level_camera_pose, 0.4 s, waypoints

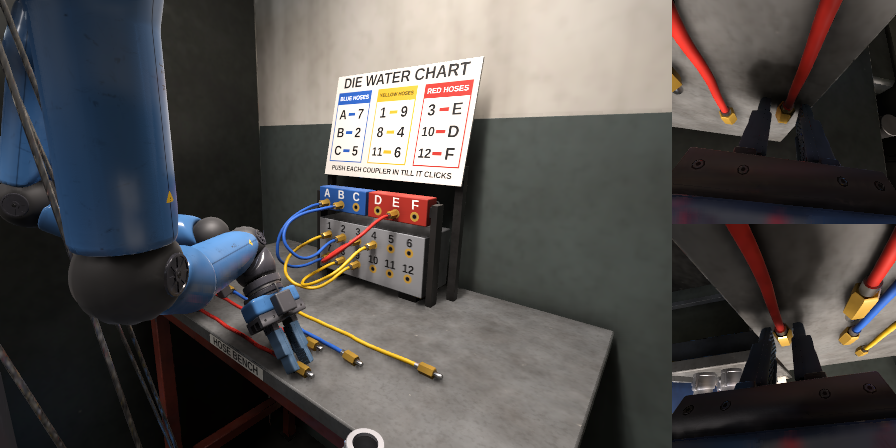R -61 364 548, 47 78 -42, 67 0 75, 22. L -361 366 817, -47 78 41, -66 0 -75, 30. Base. Camera 384, 0 22 97, 100 -1 0
R485591387547578458567500575022 L410591454453578541434500425030 B500500500

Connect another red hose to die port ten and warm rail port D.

R485591387547578458567500575000 L410591454453578541434500425000
